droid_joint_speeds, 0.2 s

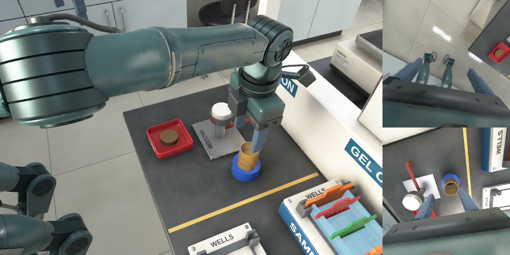R joints -57 130 33 62 -56 75 -163, 526 -491 108, 1 1 -100, -35 -94 -1, 58. L joints 111 9 -87 85 111 -98 78, 415 -30 239, 0 0 -100, 0 -100 0, 110. Torso joints 360. Camera 177 -715 554, 45 51 -73, 74 -67 -1

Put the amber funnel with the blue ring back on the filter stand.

[-0.02, -0.06, -0.02, -0.11, 0.02, 0.02, -0.08, 0.47, 0.00, 0.00, 0.00, 0.00, 0.00, 0.00, 0.00, 0.00, 0.000]
